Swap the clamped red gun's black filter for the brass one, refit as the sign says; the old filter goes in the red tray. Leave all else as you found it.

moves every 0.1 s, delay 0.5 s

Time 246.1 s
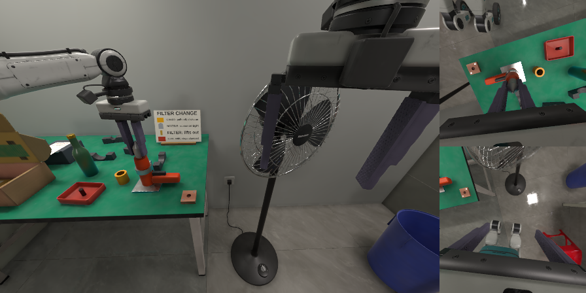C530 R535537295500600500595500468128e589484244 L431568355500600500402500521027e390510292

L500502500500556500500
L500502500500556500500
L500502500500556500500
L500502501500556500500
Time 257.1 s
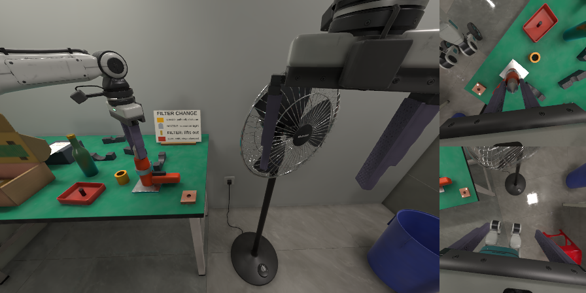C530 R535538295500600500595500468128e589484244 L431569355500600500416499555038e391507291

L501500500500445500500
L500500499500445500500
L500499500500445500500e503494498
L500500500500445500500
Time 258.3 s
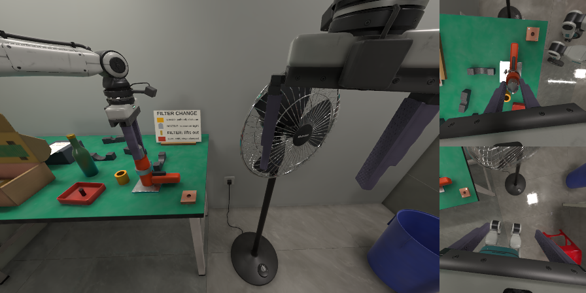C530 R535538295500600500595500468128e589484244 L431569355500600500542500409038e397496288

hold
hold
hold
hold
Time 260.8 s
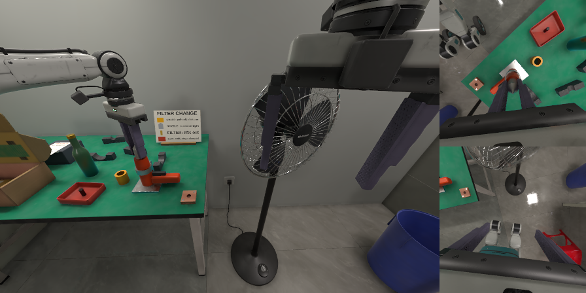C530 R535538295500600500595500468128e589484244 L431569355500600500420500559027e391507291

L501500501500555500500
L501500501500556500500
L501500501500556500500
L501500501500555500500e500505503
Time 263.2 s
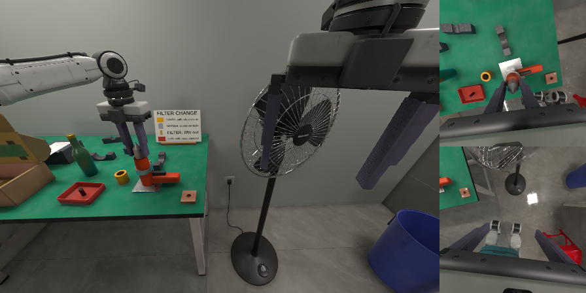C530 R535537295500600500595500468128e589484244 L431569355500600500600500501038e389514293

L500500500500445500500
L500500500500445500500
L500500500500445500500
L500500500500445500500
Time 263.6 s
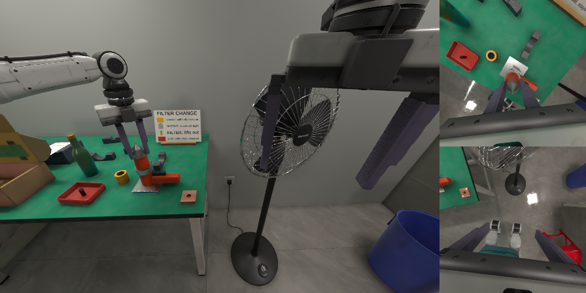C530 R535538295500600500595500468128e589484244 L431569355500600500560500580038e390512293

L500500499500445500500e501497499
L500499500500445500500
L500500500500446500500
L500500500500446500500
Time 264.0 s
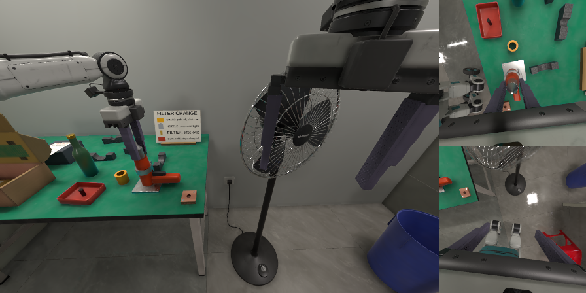C530 R535538295500600500595500468128e589484244 L431569355500600500481500598038e390509292

L500500500500445499500
L500500500500445499500
L500500500500445500500
L500500500500445500500e503495499
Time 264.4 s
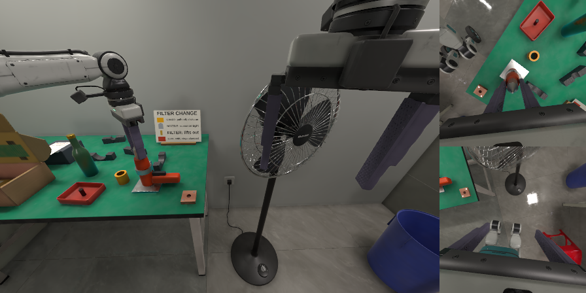C530 R535538295500600500595500468128e589484244 L431569355500600500420499561038e391508291

L500499500500445500500
L500500500500445500500
L500500500500448500500
L500500499500461499500
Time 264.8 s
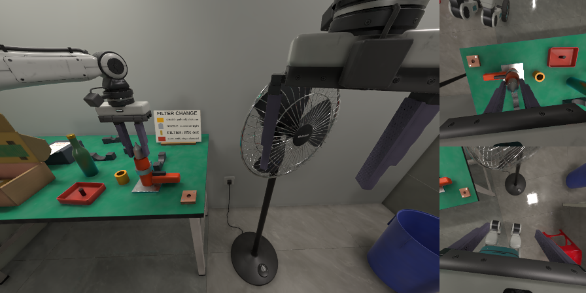C530 R535538295500600500595500468128e589484244 L431569355500600500404500472038e393504290

L500500500500477500462
L500500500500488500500
L500500500500494500500
hold
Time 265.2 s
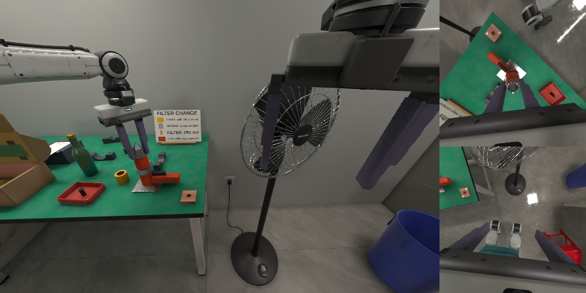C530 R535537295500600500595500468128e589484244 L431569355499600500446500416038e394502290

hold
hold
hold
hold
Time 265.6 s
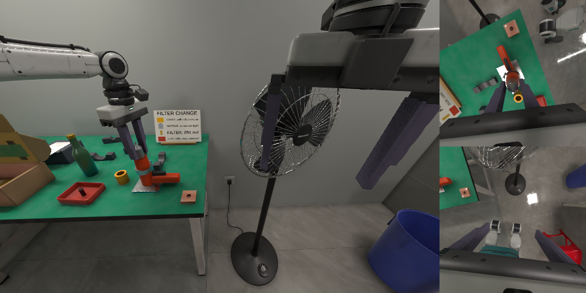C530 R535537295500600500595500468128e589484244 L431569355500600500477500403031e395500289

L500500500500507500500
L500500500500517500500
L500500500500532500500
L500500500500546500500
L500500500500553500500
L500500500500555500500
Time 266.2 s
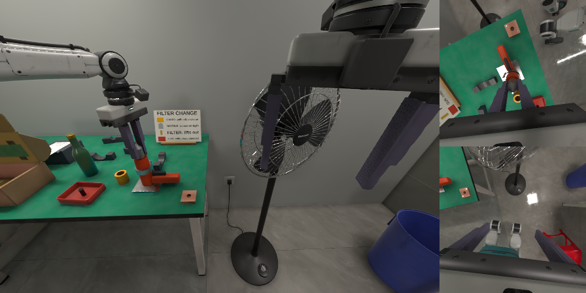C530 R535537295500600500595500468128e589484244 L431569355500600500476500403026e395500289

L500500500500555500500
L500500500500555500500
L500500500500555500500
L500500500500554500500
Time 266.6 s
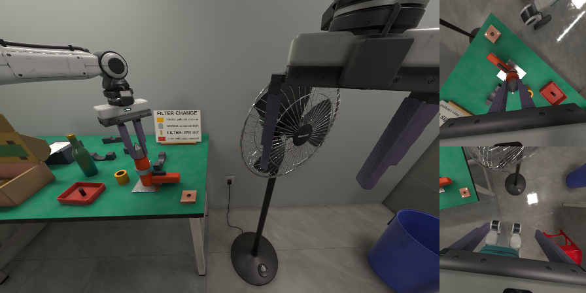C530 R535537295500600500595500468128e589484244 L431569355500600500422500438026e393503290

L500500500500554500500e497509503
L500500500500555500500
L500500500500555500500
L500500500500555500500
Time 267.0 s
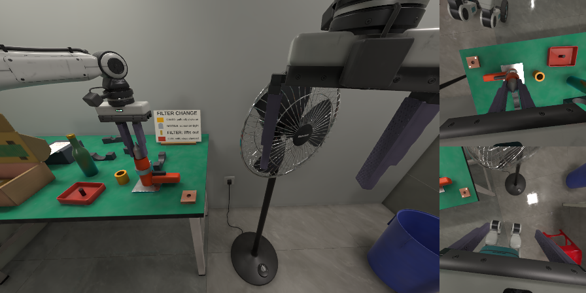C530 R535537295500600500595500468128e589484244 L431569355500600500401500516026e392506291

L500500500500555500500
L500500500500556500500
L500501500500558500500
L500501500500555500500
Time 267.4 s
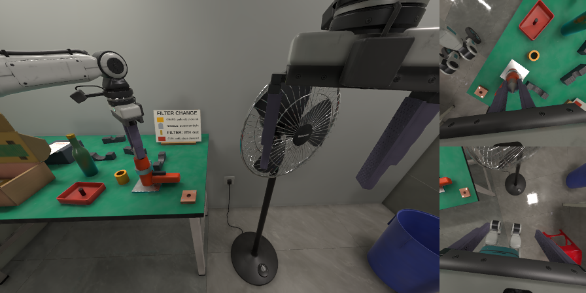C530 R535537295500600500595500468128e589484244 L431569355500600500436500577026e391508291

L500501500500542500500
L500501500500526500500
L500501500500513500500
L501501500500507500500
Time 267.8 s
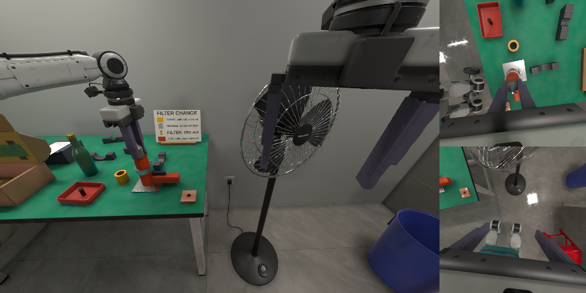C530 R535537295500600500595500468128e589484244 L431569355500600500520500598028e390510292

hold
hold
L500501500500504500515
Le499504502
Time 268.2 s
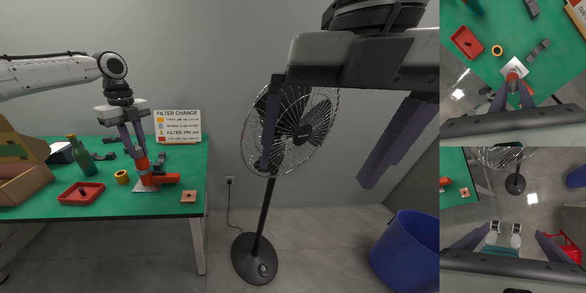C530 R535537295500600500595500468128e589484244 L431569355500600500557500582027e390511292

hold
hold
hold
L500499500
L500492500500499500500
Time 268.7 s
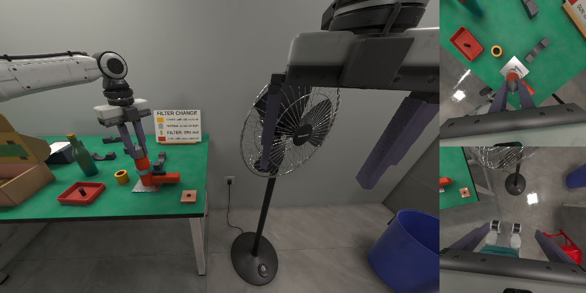C530 R535537295500600500595500468128e589484244 L431569355500600500557500582026e390511292

L500480500500495500500
L497469501500492500520
L491463502500491500500
L479476503500492500500
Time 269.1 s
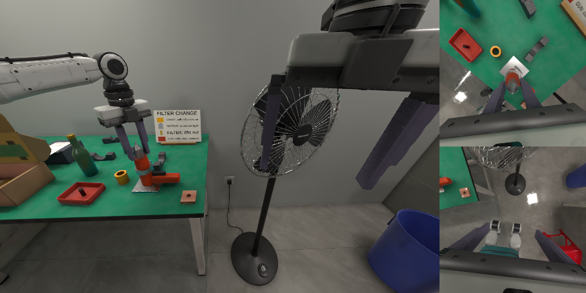C530 R535537295500600500595500468128e589484244 L431569355500600500560500580041e390512293

L467501505500492500500
L461522507500491500500
L463532507500491500500
L468537506500491501500
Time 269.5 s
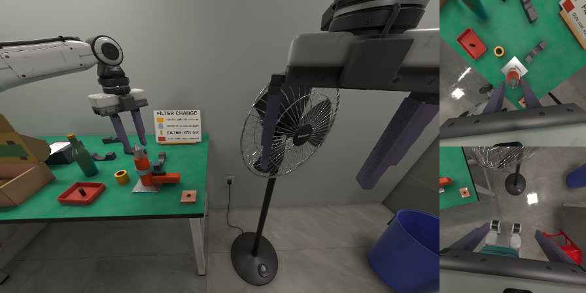C530 R535537295500600500595500468128e589484244 L429557355500600500551500586045e392508292

L473541505500492501500
L479542504500492500500
L485541502500491500500
L491536501500493500500
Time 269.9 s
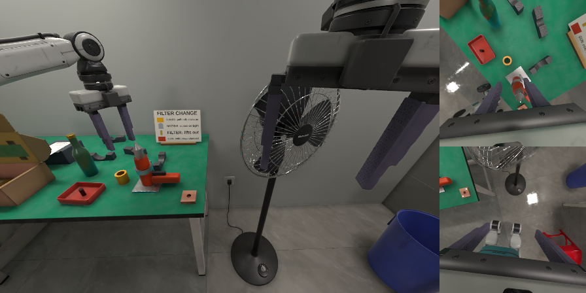C530 R535537295500600500595500468128e589484244 L416561357501600500541500591061e388510290

L496529501501496500500
L499520500
L500508500
L500501500
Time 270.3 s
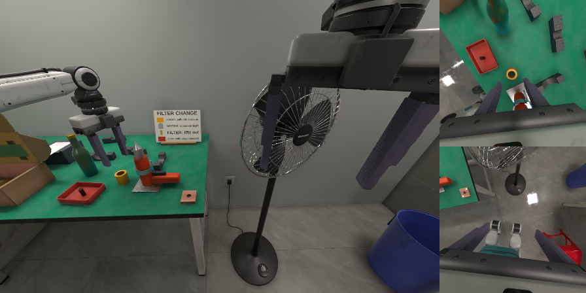C530 R535537295500600500595500468128e589484244 L405579359501600500529500596061e383518288

hold
hold
L500512500500500500494e499507502
L500524500
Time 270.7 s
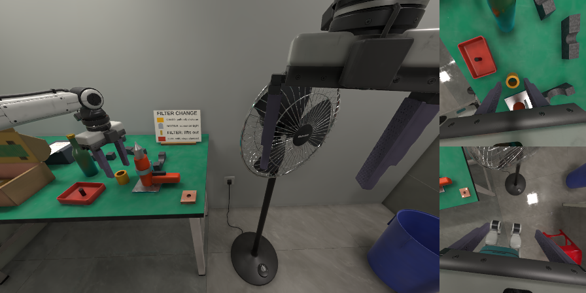C530 R535537295500600500595500468128e589484244 L403590360500600500524500597061e381523288

L500527500
L500520500
L500511500
hold
hold
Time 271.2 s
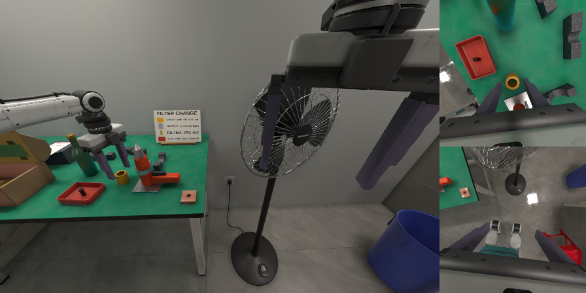C530 R535537295500600500595500468128e589484244 L403594360500600500524500597061e380524288

L500500500500500500460
L500500500500500500460
L500500500500500500460
L500500500500500500460
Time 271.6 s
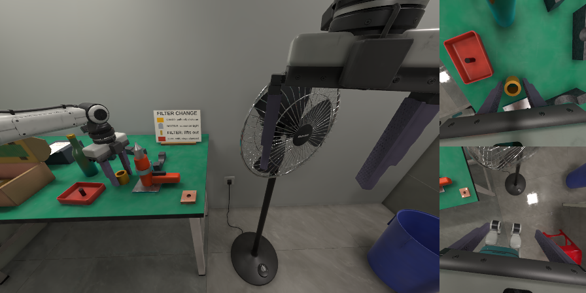C530 R535537295500600500595500468128e589484244 L403601360500600500524500597055e380526288

L500500500500500500490
L500500500500500500490
L500500500500500500490
hold
hold
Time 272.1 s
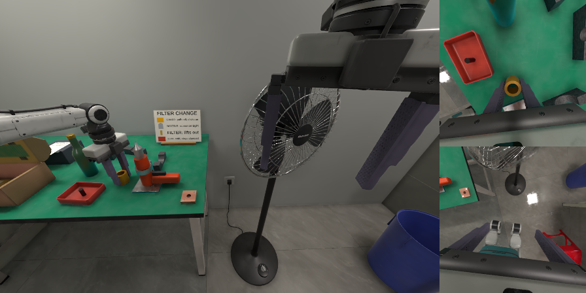C530 R535537295500600500595500468128e589484244 L403601360500600500524500597039e380526288

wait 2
L500485500
L501468500
L504456500
L506450499
L510448498
L514449497
L518451497
L523452496
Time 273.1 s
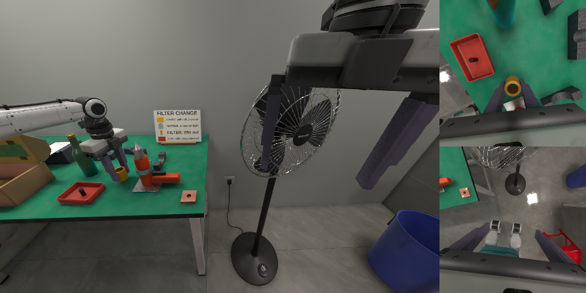C530 R535537295500600500595500468128e589484244 L403595360501600500524499597039e380525288

L528455495
L532460494
L537469494
L537481494
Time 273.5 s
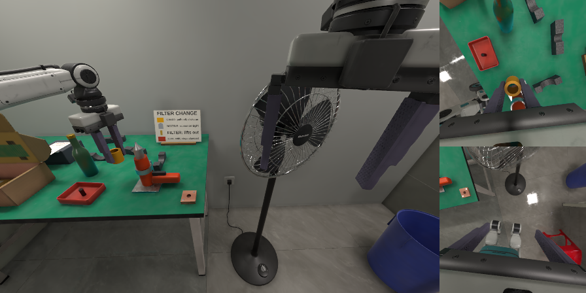C530 R535537295500600500595500468128e589484244 L407572359500600501524499597039e383517288

L526501495
L512516498
L503515500
hold
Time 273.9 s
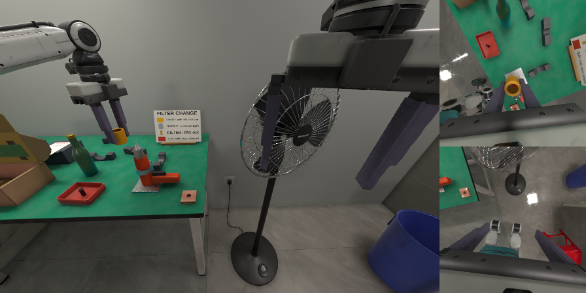C530 R535537295500600500595500468128e589484244 L421551356500600500524500597039e393504291

hold
hold
L499508500
L500517500
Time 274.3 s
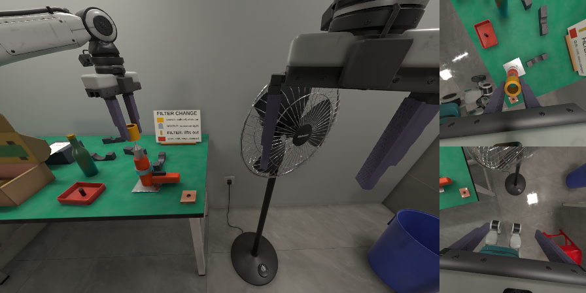C530 R535537295500600500595500468128e589484244 L431551355500600500524500597039e395503292

L500521500
L500520500
L500520500
L500520500
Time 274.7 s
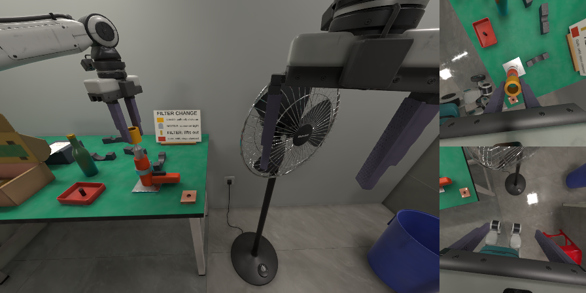C530 R535537295500600500595500468128e589484244 L431554355500600500524500597039e394504292

L500517500
L500514500
L500512500
L500513500
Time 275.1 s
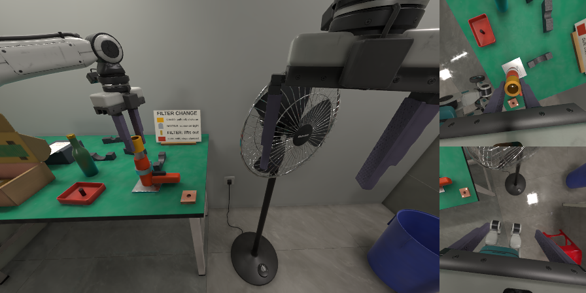C530 R535537295500600500595500468128e589484244 L431562355500600500524500597039e392507292

L500514500
hold
hold
L500516500
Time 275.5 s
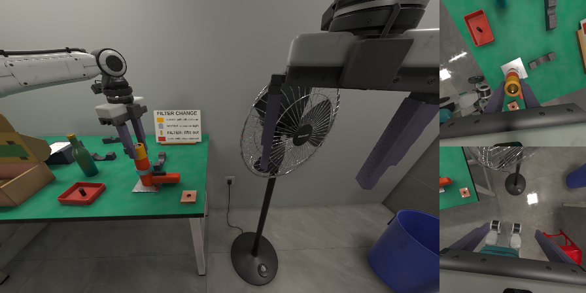C530 R535537295500600500595500468128e589484244 L431568355500600501524499597039e390509292

L500519500
hold
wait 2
L500511500
L500505500
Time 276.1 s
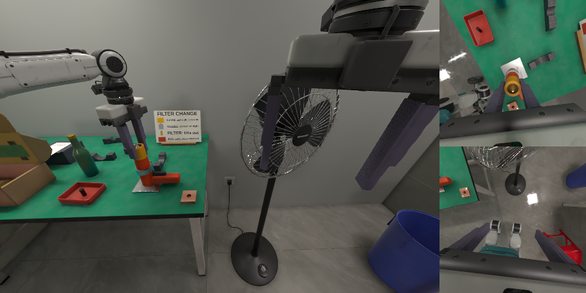C530 R535538295500600500595500468128e589484245 L431568355500600502524498597039e390510292

L500501500
L501498500
L501497500
hold
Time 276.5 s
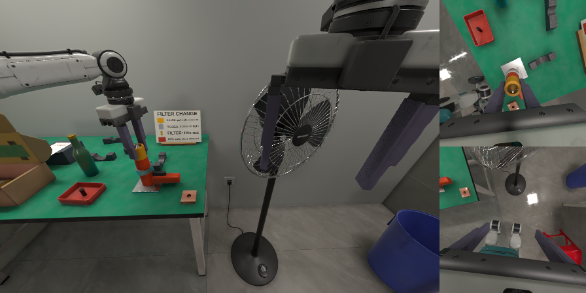C530 R535538295500600500595500468128e589484245 L431568355500600500524500597039e390510293

hold
L500500500
L500503500500500500521
hold
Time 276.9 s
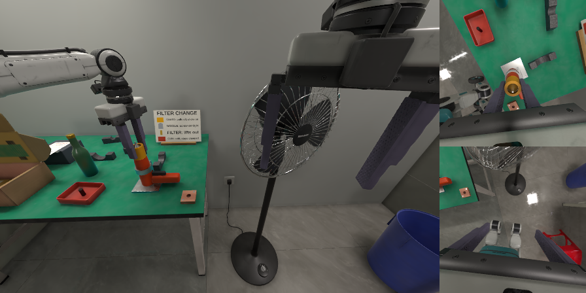C530 R535537295500600500595500468128e589484244 L431568355500600500524500597039e390509292

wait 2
L500503500
hold
L500498500
L500486500
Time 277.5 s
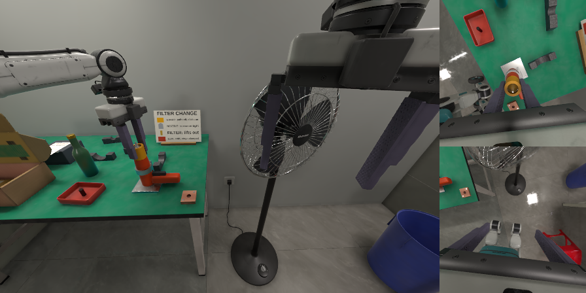C530 R535537295500600500595500468128e589484244 L431568355500600500524500597039e390509292

L500472500
L500461500e509488501
L500456500e512486502
L500461500
